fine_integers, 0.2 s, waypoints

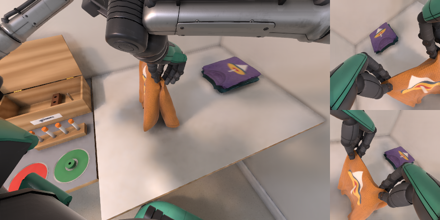R 415 190 241, 8 23 -97, 97 -22 3, 2, tips 15 38 125, 21 54 127, 4 56 125, -12 48 122, -28 50 109. L 504 282 241, -7 -2 -100, -75 66 4, 3, tips 15 -34 125, 21 -53 126, 4 -52 126, -12 -47 122, -28 -49 109. Base. Head 24 43. Camera 133 34 481, 57 30 -77, 40 -91 -6
41496,19024,24099,-23428,-18714,-3154,175,1459,3848,12480,2068,5449,12665,422,5596,12548,-1237,4773,12179,-2770,4989,10915,50382,28190,24063,12633,-27984,-231,342,1538,-3434,12536,2059,-5341,12632,428,-5211,12607,-1230,-4708,12165,-2790,-4892,10908,0,0,0,4182,7519

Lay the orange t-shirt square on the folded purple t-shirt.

41850,19297,25962,-23370,-18772,-3198,0,1663,5895,11673,1976,4123,12151,447,5102,12339,-1219,4812,12138,-2748,4953,10911,50738,28465,25921,12672,-28013,-269,0,1759,-5743,11721,1973,-4100,12148,471,-4524,12281,-1230,-4701,12166,-2785,-4888,10908,-2,5,0,4169,7532
